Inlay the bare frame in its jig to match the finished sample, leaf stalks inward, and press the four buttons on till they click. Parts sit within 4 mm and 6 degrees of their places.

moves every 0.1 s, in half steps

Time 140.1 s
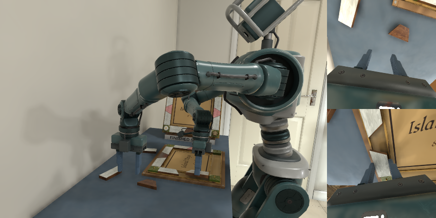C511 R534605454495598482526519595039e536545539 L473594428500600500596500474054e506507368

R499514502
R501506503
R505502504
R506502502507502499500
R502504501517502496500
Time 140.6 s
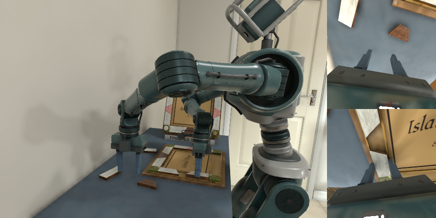C511 R535607455495599486527515595039e537546538 L473594429500600500596500474054e506507368

R500506500518500495500e485488465
R498506499512500497500
hold
hold
R500500500500500500500
hold
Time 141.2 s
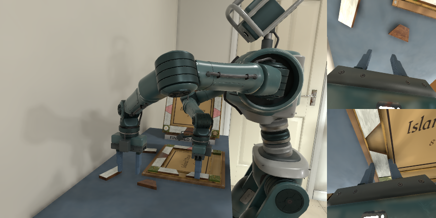C511 R535607455497600494527507596039e534544532 L473594429500600500596500474054e506507368

R501500498500500500510
R501500498500500500509
hold
hold
R500498500 L498500504
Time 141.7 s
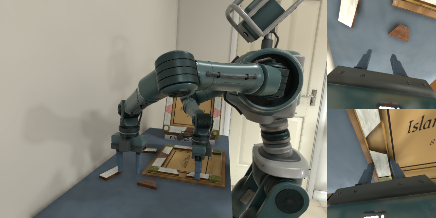C511 R535607454498600494527507596048e534544532 L473594429500600500596500474054e506507368

R500488500 L487502520500506500500
R498474504 L471506542500510500500
R499458513 L458510562500516500500
R499444523502500501496 L449512576500520500500
R499426539503500499500 L447516582500522500500
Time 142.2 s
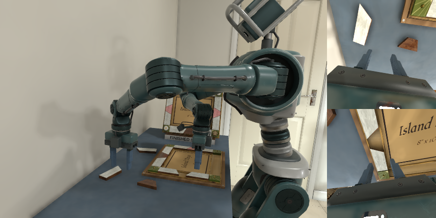C511 R535596458497600494527506596044e533540535 L462597444501600500592500461054e499510382

R497414551 L449520578500522500500
R499410558503500499500 L452526571500520500500
R498410560 L461530559501516503500
R496410564505500498500 L473530538501512503500
R498412565 L485528520
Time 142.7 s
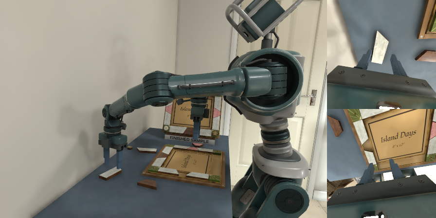C511 R534571474498600497527504596044e534526549 L452604459500600500585500447054e496519404

R498412565503500497500 L492518508500502500500
R496414564503500497500
R496414566504500500500e527428553 L500500500
R496414564504500500500e535416555 Le501498498
R496422559e540422548
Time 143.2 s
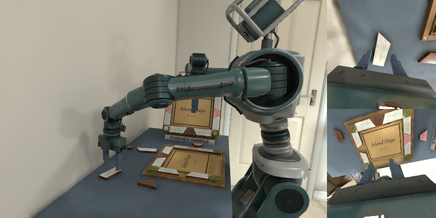C511 R534547492499600499527501596044e541508564 L452605460500600500585500447054e496520406

R497434551503500497500e540436544
R498448540e532454527
R499462528
R498482514
hold
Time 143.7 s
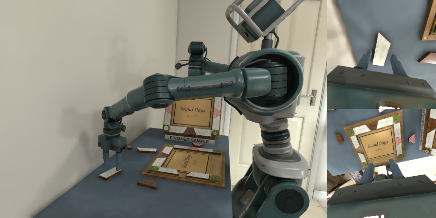C511 R533537500500600500527500596044e548498572 L452605460500600500585500447054e496520406

R500500500
hold
L500502500
L500512500
L500522500
L500524500
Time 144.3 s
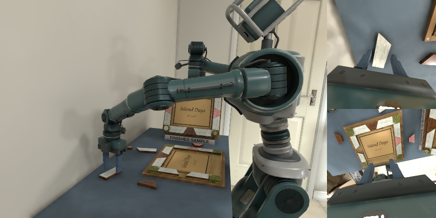C511 R533537500500600500527500596044e548498571 L452609460500600500585500447054e496522407

L500520500
L501512503
L500506500500500500476
L500502500
hold
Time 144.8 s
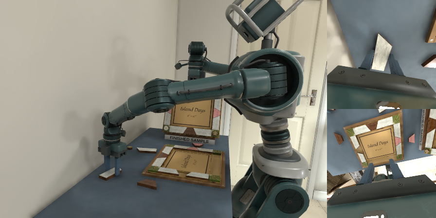C511 R533537500500600500527500596044e548498571 L452611460500600500585500447040e497524408

hold
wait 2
L500498500
L500488500
L501472498
L511460494
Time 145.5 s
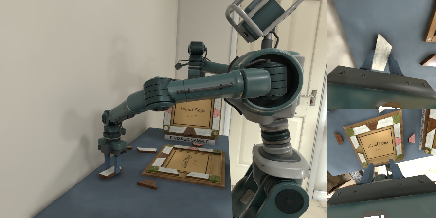C511 R533537500500600500527500596044e548498571 L452608460500600500585500447039e496522407

L529456489
L554458476500500500500
L574462465e506450426
L587472461500500500500
L591480461
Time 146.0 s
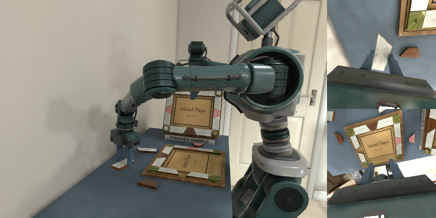C511 R533536500500600500527500596044e548497572 L468598453499600500585501447039e497510390

L592486459
L590488458
L585492460500500500500
L573494466
L557496475e513488475
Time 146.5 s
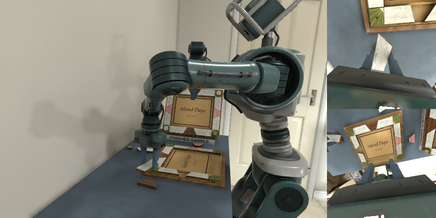C511 R533537500500600500527500596044e548497572 L491594442499600501585501447039e503507374

L538498482e509492484
L519498491
L505500498
hold
hold
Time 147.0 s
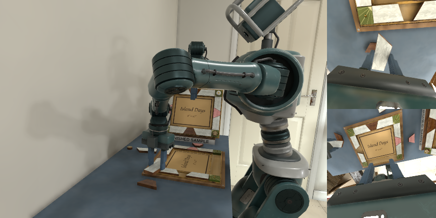C511 R533537500500600500527500596044e548498571 L497594440500600500585500447039e504506372

hold
B498497500
B495492500
B492486500
B489481500
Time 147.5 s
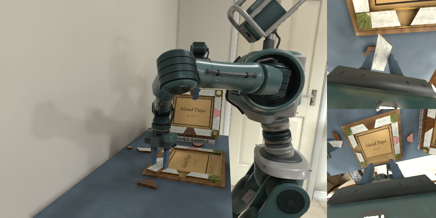C511 R537537503500600500527500596044e551498574 L500594443500600500585500447039e506506374

B487476500
B484472500
B482468500
B481466500
B481465500
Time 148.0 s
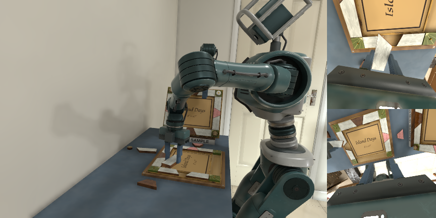C511 R550537517500600500527500596044e564498587 L514594457500600500585500447039e519506387

B480465500
B481465500
B481467500
B482469500
B485472500
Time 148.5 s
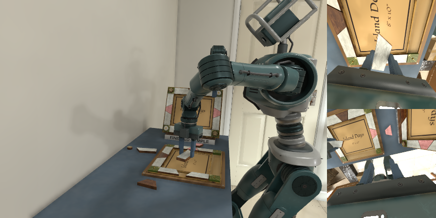C511 R565537532500600500527500596044e579498602 L528594472500600500585500447039e534506403

B487476501
B489481501
B492487500
B496492500
hold
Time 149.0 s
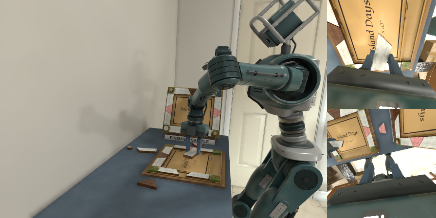C511 R571537539500600500527500596044e586498610 L535594478500600500585500447039e542506410

hold
hold
hold
hold
L522502490499494497500
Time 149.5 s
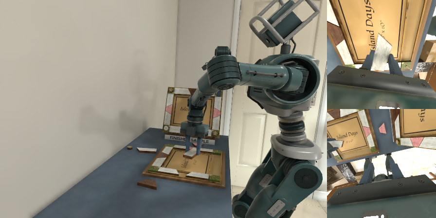C511 R571537539500600500527500596044e586498610 L535594478500600500585500448039e542506410

L546506479496486494500
L567512470495476491500
L579518469496472489500
L574526469496474489500
L561530474495478491500e506514487
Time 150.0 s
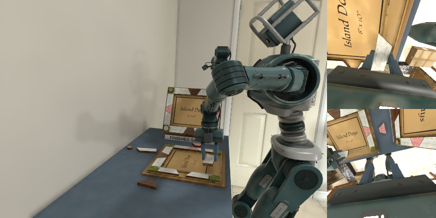C511 R571537538500600500527500596044e586498610 L554599470509600497594490468039e545509404

L542532483497484492500
L520528494500492496500
L508518497
hold
hold
hold
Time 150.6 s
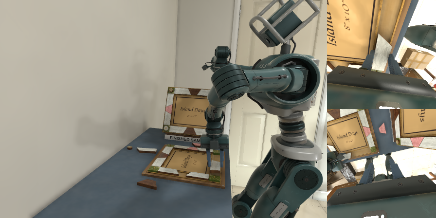C511 R571537539500600500527500596044e586498610 L558604468512599497596488473039e545512404

L500508500500498500500
L503516499499496497500
L503518499
L498514499500500500500
L496508498
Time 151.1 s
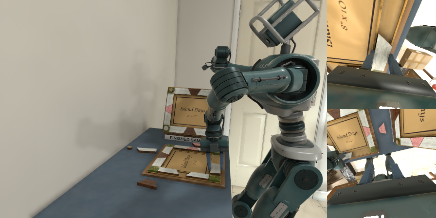C511 R571537539500600500527500596044e586498610 L558607468513599497596487475039e545514405

L494502498501500503500
L496502498503500508500e508508486
L498504499504500515500e513518480
L499504497504500517500
L499504497503500512500
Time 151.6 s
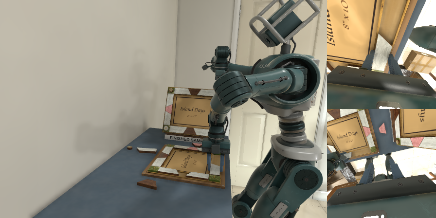C511 R571537538500600500527500596044e586498610 L558608468504600500596496474039e547517402

hold
hold
hold
L500500500499500502510
L500500500499500502509
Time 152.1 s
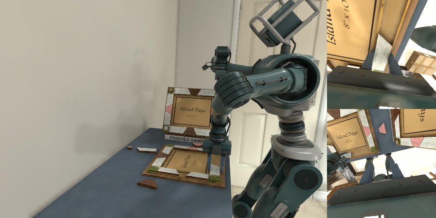C511 R571537539500600500527500596044e586498610 L558609468501600500597499474039e547517402

hold
hold
L500494500
L500480500
L492468508500506500500
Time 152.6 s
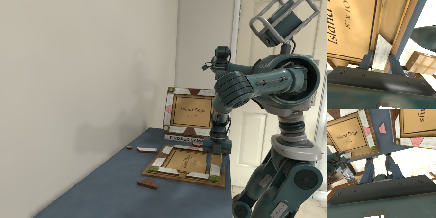C511 R571537539500600500527500596044e586498610 L558607468501600500597499474048e547517401

L477460518497516501500
L454462537495528502506
L429470554493540501500
L413478565492548503500
L407486569491550505500
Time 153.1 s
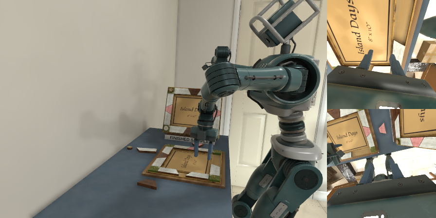C511 R571537539500600500527500596044e586498610 L543598479498600495585499447048e540510413

L406492570493548506500
L406496570495548507500
L407498569495548507500e481494579
L407500569495548507500
L406500570497548507500
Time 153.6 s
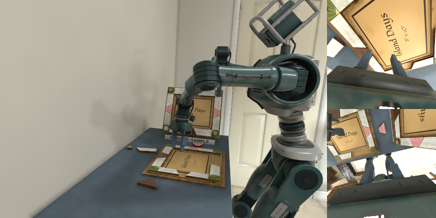C511 R571537539500600500527500596044e586498610 L516597498489599492552499415054e534509435

L406504570496548509500
L406508570498550510500
L406510570499550508500
L410514566500546509500
L421522557500540509500
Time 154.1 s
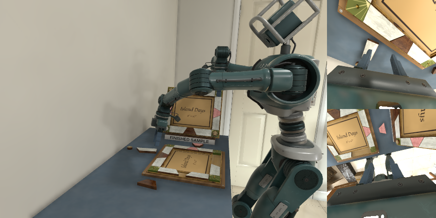C511 R571537539500600500527500596044e586498610 L491599518480598498510500400054e534516456

L439526545501532507500
L460530531500520504500
L478526515500510504500
hold
L496504498
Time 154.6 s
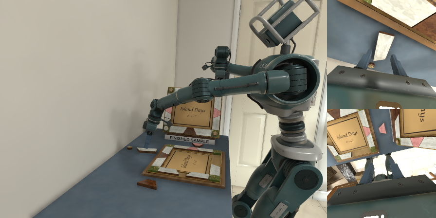C511 R571537539500600500527500596044e586498610 L481605525476597502492500400054e538524468

L499500497500500500500
hold
hold
hold
L496512500
L495524502
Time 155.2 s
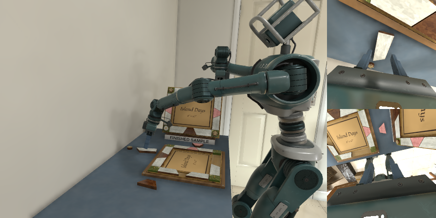C511 R571537539500600500527500596044e586498610 L481605525476597502492500400054e538525469

L497526501500502500500
L500520500
L498512499500500500500
L500508500500500500476
hold
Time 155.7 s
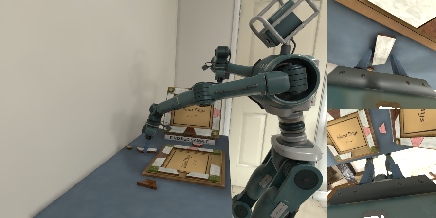C511 R571537539500600500527500596044e586498610 L480610525476597502491500400052e540529471

hold
hold
hold
hold
R501502503 L500498500
R504512515 L500486500
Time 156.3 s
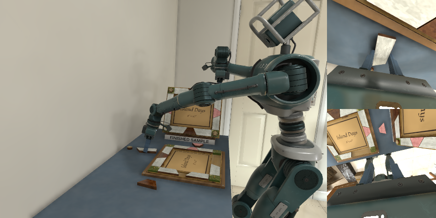C511 R571537539500600500527500596044e586498610 L481610525476597502491500400039e540529471

R510526533 L503472499500498500500
R515538550 L518458495498486499500
R516544559 L542450490498474499500
R517542557 L576454481496460500500
R513538549 L605466469494448499500
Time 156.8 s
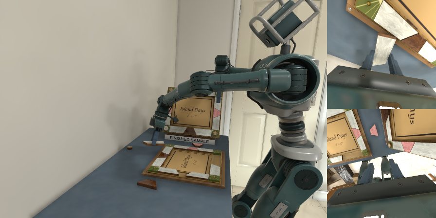C511 R575547552500600500527500596044e598506621 L490600523476597496510499401039e535518462

R510530537500500500500 L620478465494444498500
R508520527 L623486464494444498500e494464473
R504510515 L624494465494442498500e496474485
L626498465495442496500e498486490
L626500465495444496500
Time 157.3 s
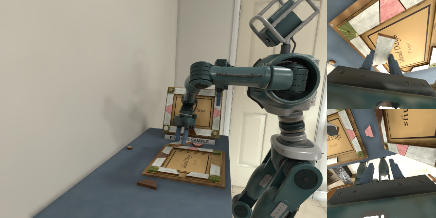C511 R576552558500600500527500596044e606509626 L523596513484597481559494420039e534509455

L628504466495444496500
L629508469498442495500
L624510471498444495500
L615516471498448495500
L600522476498456495500e502526505
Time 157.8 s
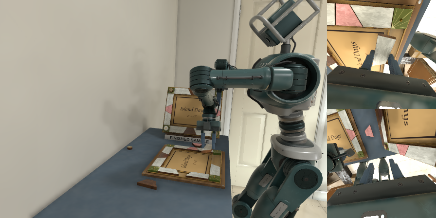C511 R576552558500600500527500596044e606508626 L559599504501596474592489463039e534513454

L570528485499470497500e502522510
L541528492499484497500
L517518496501492498500
hold
L500500500500500500500
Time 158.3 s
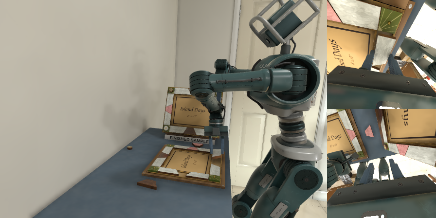C511 R576552558500600500527500596044e606509626 L567603502505596474596488474039e534517455

hold
L500502500
L501510498
L501518498501500498500
L498518499
